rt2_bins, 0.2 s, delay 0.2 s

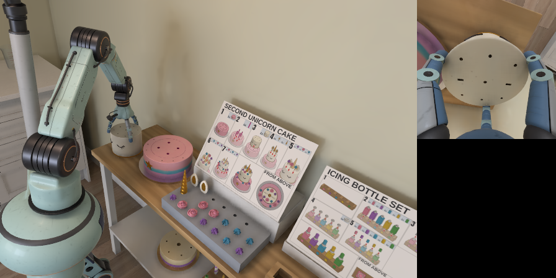R 286 437 54, 0 0 -100, -9 100 0, 142, tips 0 -80 146, 67 40 148, -72 41 146. Base. Camera 58 -828 845, 41 74 -54, 90 -43 8

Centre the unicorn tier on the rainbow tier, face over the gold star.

0 124 126 128 128 128 126 25 128 128 128 129 128 127 128 128 128 128 128 128
